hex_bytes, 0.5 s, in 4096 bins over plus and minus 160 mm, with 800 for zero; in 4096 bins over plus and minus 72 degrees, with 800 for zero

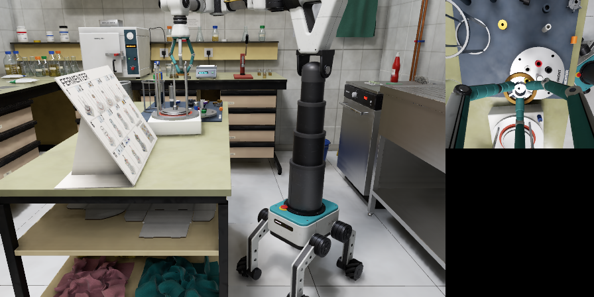R -186 126 1561, 0 100 1, 88 1 -48, 20, tips 0 -16 199, 14 9 199, -15 9 199. Base. Camera 1157, 0 30 95, 100 0 0

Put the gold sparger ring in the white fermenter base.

2F6AA14868018037D3F76800800800800800800800800800800800800
